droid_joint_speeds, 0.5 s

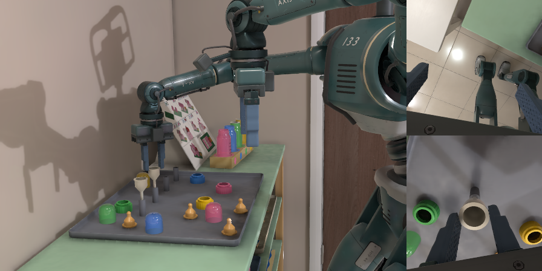R joints 85 30 -97 60 -89 80 -88, 594 -236 115, 1 0 -100, -88 -47 -1, 36. L joints -30 123 39 121 116 -79 48, 367 273 294, 0 0 -100, 0 -100 0, 110. Torso joints 387. Base. Camera 452 1205 468, 0 -98 -19, -100 1 -3

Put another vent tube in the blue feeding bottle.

[0.24, 0.17, 0.07, 0.21, 0.07, 0.26, 0.03, 0.70, 0.00, 0.00, 0.00, 0.00, 0.00, 0.00, 0.00, 0.00, 0.000, 0.000, 0.000, 0.000]
